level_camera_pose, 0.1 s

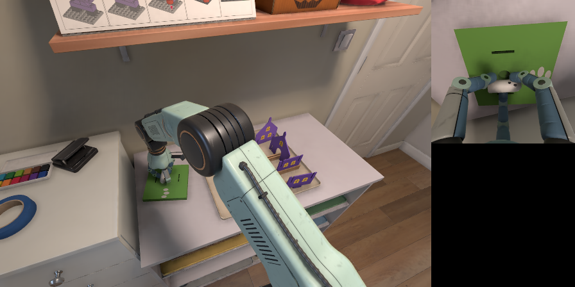R -204 641 465, 0 100 0, -51 0 -86, 29, tips 0 -22 146, 19 10 146, -21 12 146. Base. Camera 676, 0 70 71, 100 0 0
R449660366500600500449500414029t500500500i500500500m500500500 B500500500

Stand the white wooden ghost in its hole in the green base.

R449660366500600500452500412025t500502499i499500500m501499500
